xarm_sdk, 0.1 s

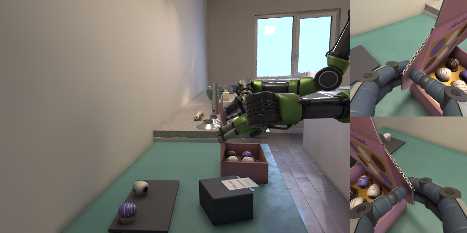R 636 -152 175, 62 60 -50, 70 -72 0, 0, tips 0 -9 143, 12 4 145, -12 11 146. L 633 158 175, 63 -59 -50, -69 -73 0, 0, tips 0 9 143, 12 -4 145, -12 -11 146. Base. Camera 608 979 394, 22 -96 -18, -98 -21 -4
right.set_servo_cartesian([635.5, -151.5, 175.0, 180.0, -60.0, 44.1])
right.set_gripper_position(0)
right.move_thumb(0.0, -8.6, 142.9)
right.move_index(11.5, 4.3, 144.8)
right.move_middle(-11.5, 11.4, 145.5)
left.set_servo_cartesian([633.1, 157.6, 175.2, -180.0, -59.7, -43.3])
left.set_gripper_position(0)
left.move_thumb(0.0, 8.7, 143.4)
left.move_index(11.5, -4.1, 145.1)
left.move_middle(-11.5, -11.0, 145.9)
base.move(0.0, 0.0, 0.0)

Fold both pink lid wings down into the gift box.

right.set_servo_cartesian([615.6, -139.7, 175.3, 180.0, -60.0, 38.1])
right.move_thumb(0.0, 6.9, 135.0)
right.move_index(11.5, -7.4, 138.5)
right.move_middle(-11.5, -2.1, 139.4)
left.set_servo_cartesian([613.3, 145.5, 175.7, -180.6, -60.0, -37.3])
left.move_thumb(0.0, -8.2, 135.0)
left.move_index(11.5, 8.4, 139.0)
left.move_middle(-11.5, 3.8, 139.3)
base.move(-0.1, -0.2, 0.0)
